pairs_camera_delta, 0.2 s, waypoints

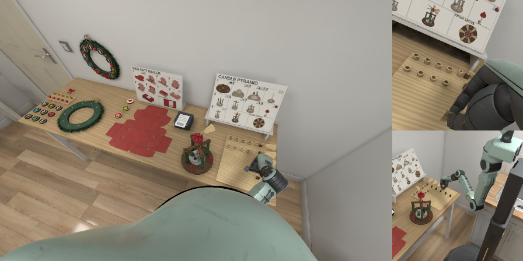R 312 203 851, -15 48 87, 49 -73 48, 0, tips 20 47 148, 23 65 150, 8 54 76, -13 52 67. Base. Camera 936, 0 -60 -80

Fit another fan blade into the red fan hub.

position x=-39 y=-29 z=-15 rotation rx=+0.0 ry=+0.3 rz=+0.4 thumb thumb_x=+2 thumb_y=+9 thumb_z=-3 index index_x=+1 index_y=-9 index_z=-3 middle middle_x=+0 middle_y=+0 middle_z=+0 ring ring_x=+0 ring_y=+0 ring_z=+0 | base forward=+0 left=+0 turn_left=+0.0
